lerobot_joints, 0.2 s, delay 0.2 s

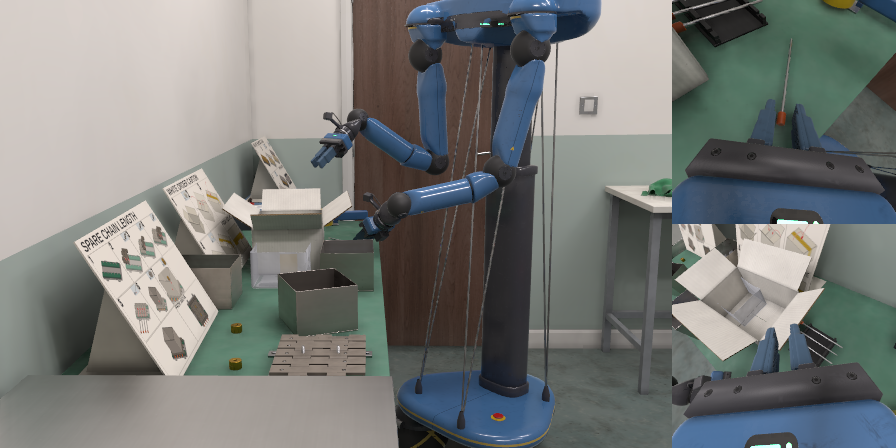R joints 22 -12 137 23 -74 156, 485 -287 266, 82 8 -57, 10 -99 0, 19. L joints -29 7 73 53 -61 100, 420 -152 23, 0 -79 -61, -100 0 0, 26. Torso joints 791. Base. Camera 1817 1540 512, -60 -78 -19, -79 61 -1
{"right_j1.pos": 21.9, "right_j2.pos": -12.3, "right_j3.pos": 137.2, "right_j4.pos": 23.3, "right_j5.pos": -74.4, "right_j6.pos": 156.4, "right_grip.pos": 20, "left_j1.pos": -29.2, "left_j2.pos": 7.3, "left_j3.pos": 72.8, "left_j4.pos": 52.6, "left_j5.pos": -60.8, "left_j6.pos": 100.2, "left_grip.pos": 28, "t1.pos": 790.7, "forward.pos": 0.0, "left.pos": 0.0, "turn_left.pos": 0.0}

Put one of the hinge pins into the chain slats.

{"right_j1.pos": 21.9, "right_j2.pos": -12.3, "right_j3.pos": 137.2, "right_j4.pos": 23.3, "right_j5.pos": -74.4, "right_j6.pos": 156.4, "right_grip.pos": 20, "left_j1.pos": -29.2, "left_j2.pos": 7.1, "left_j3.pos": 73.0, "left_j4.pos": 52.6, "left_j5.pos": -60.9, "left_j6.pos": 100.2, "left_grip.pos": 0, "t1.pos": 790.7, "forward.pos": -0.1, "left.pos": -0.1, "turn_left.pos": 0.0}
